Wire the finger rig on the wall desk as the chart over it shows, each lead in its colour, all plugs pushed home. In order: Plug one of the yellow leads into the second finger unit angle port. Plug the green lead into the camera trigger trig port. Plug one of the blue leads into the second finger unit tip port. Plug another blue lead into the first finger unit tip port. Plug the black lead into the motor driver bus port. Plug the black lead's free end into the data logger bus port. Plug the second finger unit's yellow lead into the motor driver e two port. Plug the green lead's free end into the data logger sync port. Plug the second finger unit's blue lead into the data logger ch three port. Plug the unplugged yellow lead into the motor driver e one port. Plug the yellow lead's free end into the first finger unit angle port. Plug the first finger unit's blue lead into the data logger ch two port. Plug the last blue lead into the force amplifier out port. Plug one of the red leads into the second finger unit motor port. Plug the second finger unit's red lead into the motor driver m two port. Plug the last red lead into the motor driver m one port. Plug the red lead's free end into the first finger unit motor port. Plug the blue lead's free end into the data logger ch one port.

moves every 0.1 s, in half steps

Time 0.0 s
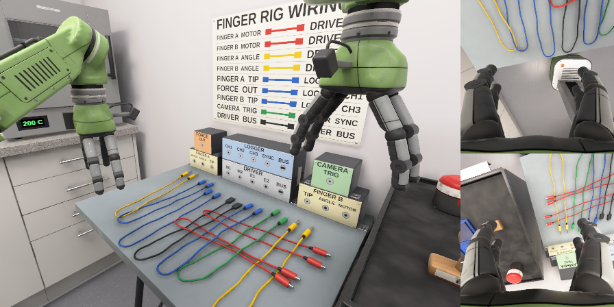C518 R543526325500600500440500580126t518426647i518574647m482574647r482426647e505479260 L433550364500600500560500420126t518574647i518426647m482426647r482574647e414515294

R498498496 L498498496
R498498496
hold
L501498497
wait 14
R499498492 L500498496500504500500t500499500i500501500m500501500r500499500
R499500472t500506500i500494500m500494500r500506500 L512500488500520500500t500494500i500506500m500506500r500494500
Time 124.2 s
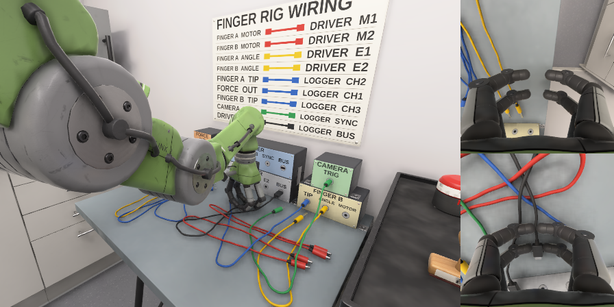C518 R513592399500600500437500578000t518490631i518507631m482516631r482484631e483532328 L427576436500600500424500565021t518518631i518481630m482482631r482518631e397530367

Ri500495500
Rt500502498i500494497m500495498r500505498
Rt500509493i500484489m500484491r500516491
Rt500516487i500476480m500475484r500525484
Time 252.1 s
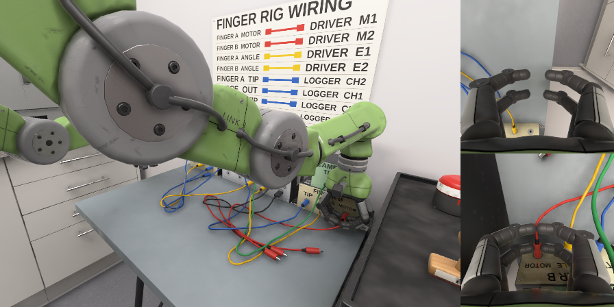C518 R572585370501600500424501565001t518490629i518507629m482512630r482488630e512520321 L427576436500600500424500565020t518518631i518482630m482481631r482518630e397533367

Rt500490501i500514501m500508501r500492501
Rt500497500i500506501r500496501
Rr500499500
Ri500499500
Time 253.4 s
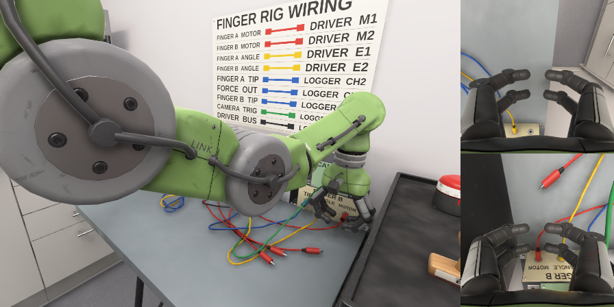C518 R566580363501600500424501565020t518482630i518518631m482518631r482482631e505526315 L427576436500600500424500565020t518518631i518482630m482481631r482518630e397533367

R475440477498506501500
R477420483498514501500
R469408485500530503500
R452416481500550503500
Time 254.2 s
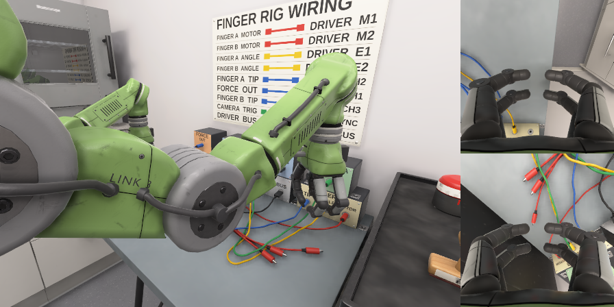C518 R545566352501600501489499599020t518482630i518518631m482518630r482482631e492530306 L427576436500600500424500565020t518518631i518482630m482481631r482518630e397533367

R468594488498540504500
R489582493498518501500
R497568497
R499556498
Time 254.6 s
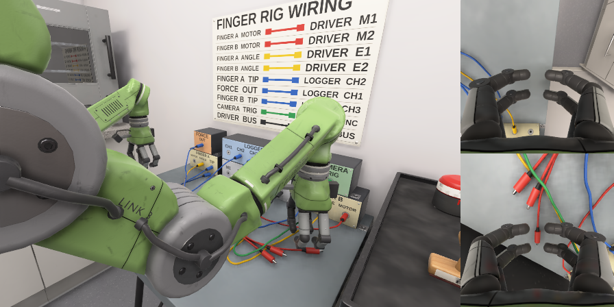C518 R543583352500600500502500600020t518482630i518518631m482518630r482482631e487541302 L427576436500600500424500565020t518518631i518482630m482481631r482518630e397533367

R497532497
hold
hold
hold
hold
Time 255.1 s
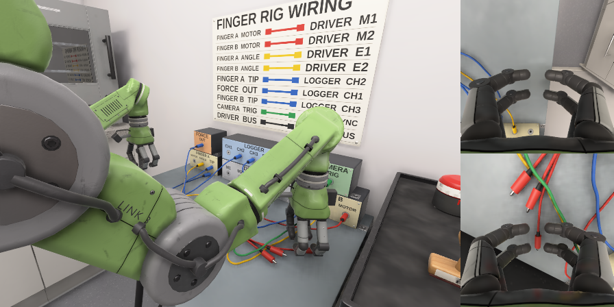C518 R542586351500600500502500600020t518482630i518518631m482518630r482482631e486543302 L427576436500600500424500565020t518518631i518482630m482481631r482518630e397533367

hold
hold
R500500500
hold
hold
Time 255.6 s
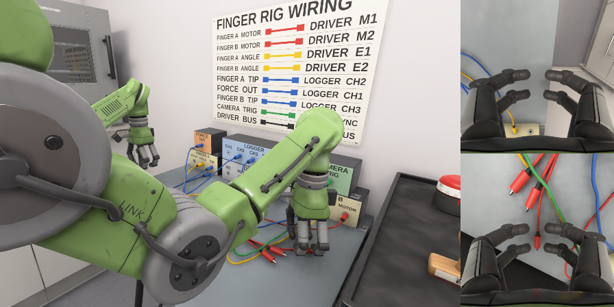C518 R543586352500600500502500600020t518482630i518518631m482518630r482482631e487543302 L427576436500600500424500565020t518518631i518482630m482481631r482518630e397533367

hold
hold
R499510498500502500500
R499522498500506500500
R499530498500508500500
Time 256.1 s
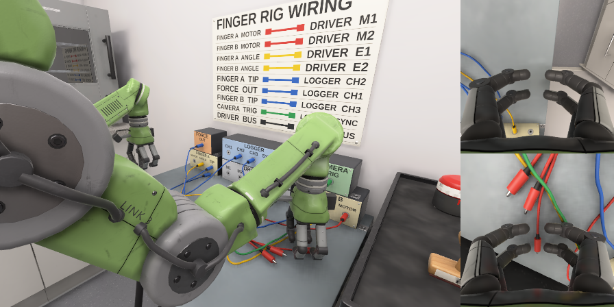C518 R543589352500600500504500600020t518482630i518518631m482518630r482482631e486543302 L427576436500600500424500565020t518518631i518482630m482481631r482518630e397533367

R499526498500506500500
R500516497500504500500
hold
hold
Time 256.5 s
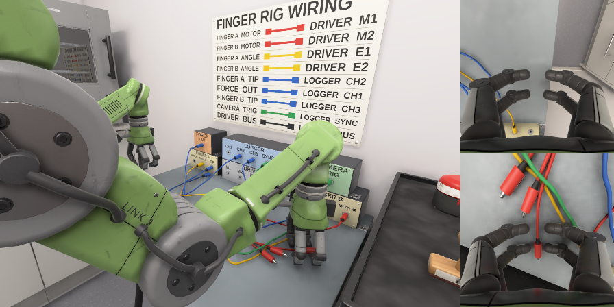C518 R543592352500600500507500600020t518482630i518518630m482518630r482482630e486544301 L427576436500600500424500565020t518518631i518482630m482481631r482518630e397533367

R499500498t500502500i500497500m500497500r500503500
Rt500505500i500495500m500495500r500505500
hold
Rt500504500i500495500m500495500r500505500
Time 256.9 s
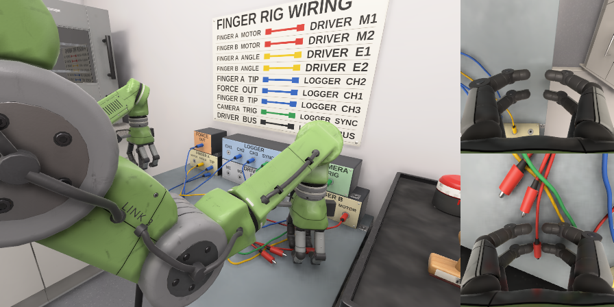C518 R543592352500600500507500600012t518486630i518514630m482514630r482486630e486544301 L427576436500600500424500565020t518518631i518482630m482481631r482518630e397533367

Rt500503500i500495500m500495500r500505500
Rt500503500i500495500m500501500r500499500
Rt500503500i500495500m500501500r500499500
Rt500503500i500495500
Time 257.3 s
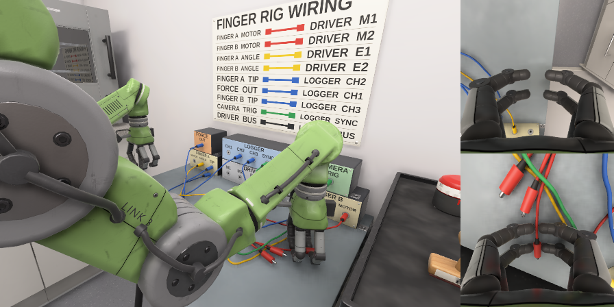C518 R543592352500600500507500600003t518490630i518508630m482513630r482486630e486544301 L427576436500600500424500565020t518518631i518482630m482481631r482518630e397533367

Rt500504500i500495500
Rt500504500i500495500
Rt500504500i500495500
Rt500500499i500499499
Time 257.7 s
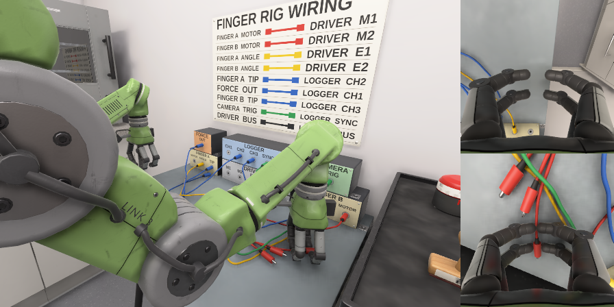C518 R543591352500600500507500600000t518491632i518507632m482514631r482486631e486544301 L427576436500600500424500565020t518518631i518482630m482481631r482518630e397533367

Rt500507495i500488492m500489494r500511494
Rt500514490i500479484m500479487r500521487
Rt500518486i500474478m500474481r500526481
R499500498
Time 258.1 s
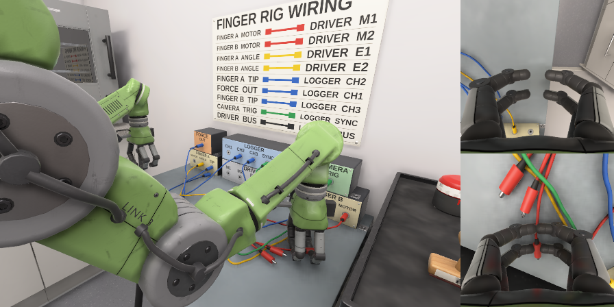C518 R543592352500600500507500600000t518493630i518505630m482511629r482489629e486544301 L427576436500600500424500565020t518518631i518482630m482481631r482518630e397533367

hold
Ri500475480m500476483r500524483
hold
hold
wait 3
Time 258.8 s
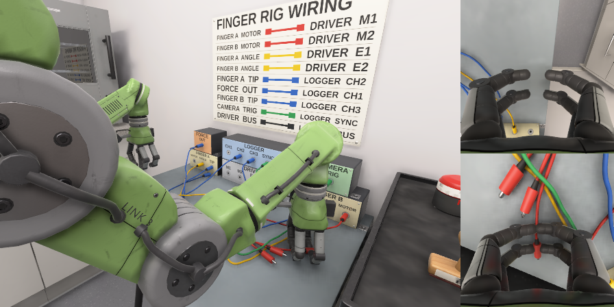C518 R543592352500600500507500600000t518493629i518504629m482511629r482489629e486544301 L427576436500600500424500565020t518518631i518482630m482481631r482518630e397533367

hold
hold
hold
R499478498 L500482500
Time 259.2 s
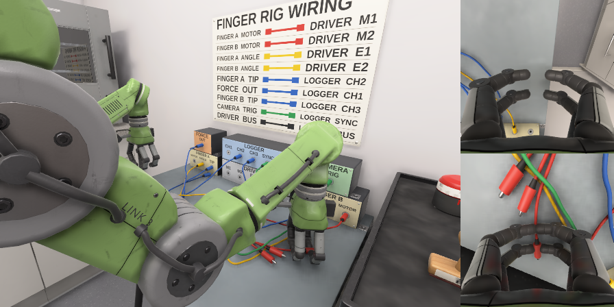C518 R543592352500600500507500600000t518494629i518504629m482511629r482489629e486544301 L427576436500600500424500565020t518518631i518482630m482481631r482518630e397533367

R497458500 L503466503
R492444506500496500500t501516488 L504452505
R482442518500490500500i500476481 L504446505
R463440540500482500500r500525483e503490513 L504442505500498500500e506454513
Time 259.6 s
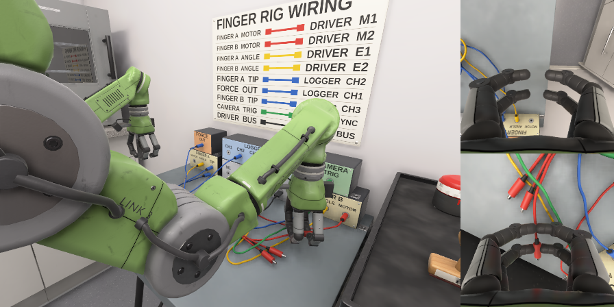C518 R540581354500600500502500600000t519493630i518505630m482511629r482489629e487542303 L428566437500600500424500565020t518518631i518482630m482481631r482518630e398528369

R446440559500472500500i500475479m500475483e500496518 L504444505e506448510
R431452577500464500500e499498524 L504450505e505450509
R424468586498462501500t500517487 L503458503
R421478589498460501500i500474478m500475482 L501474502
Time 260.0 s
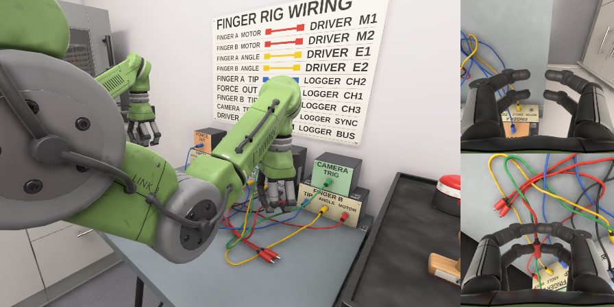C518 R526572370501600500478500598000t519493630i518505631m482510629r482489629e485539310 L429557438500600500424500565020t518518631i518482630m482481631r482518630e399519371

R421478589500460500500
R422478587501458502500t500518486 L499496498
R422478587501458502500
R424478586501460502500
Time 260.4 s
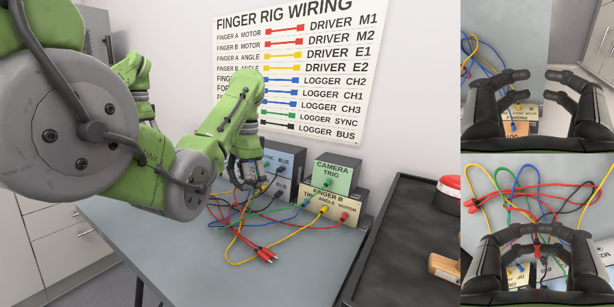C518 R510569389500600499450501587000t519493630i518505631m482510629r482489629e481534321 L429556438500600500424500565020t518518631i518482630m482481631r482518630e399518371

R424478586501460502500
R425478585503460500500
R428480582503462500500
R441482566503470500500
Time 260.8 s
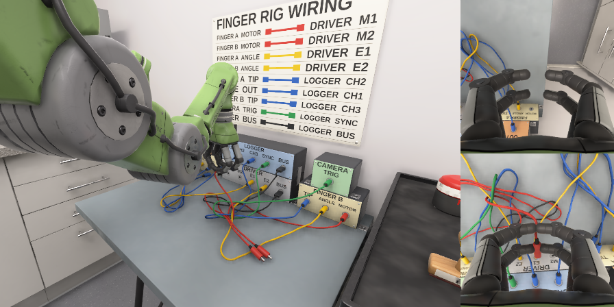C518 R495565406500600499429501570000t519493630i518505631m482510629r482489629e477527334 L429556438500600500424500565020t518518631i518482630m482481631r482518630e399518371

R458486546501478502500
R478490524501488502500
hold
R500496497503500500500
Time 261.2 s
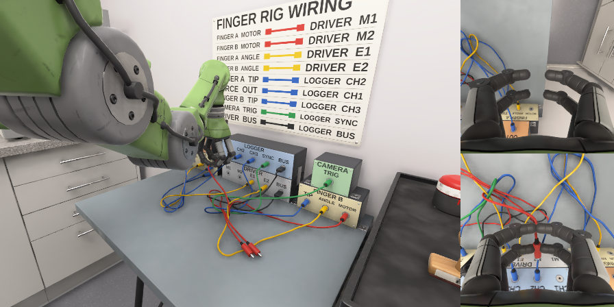C518 R491563411500600500424500565000t519493630i518505631m482510629r482489629e475524339 L429556438500600500424500565020t518518631i518482630m482481631r482518630e399518371

hold
hold
hold
hold
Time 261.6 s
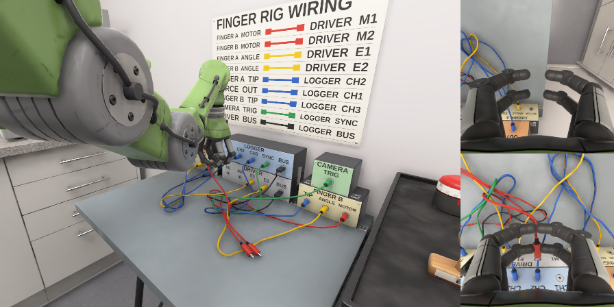C518 R491563411500600500424500565000t519493630i518505631m482510629r482489629e475524339 L429556438500600500424500565020t518518631i518482630m482481631r482518630e399518371

R502500496
hold
hold
hold
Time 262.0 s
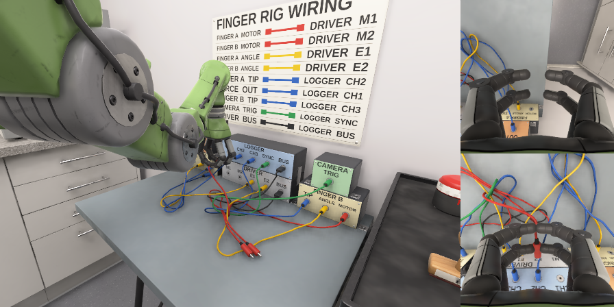C518 R491564411500600500424500565000t519493630i518505631m482510629r482489629e475524339 L429556438500600500424500565020t518518631i518482630m482481631r482518630e399518371

hold
L500500497
R500506497e501506502 L500508497e501510502
R502522496e501522502 L500522497e501526502
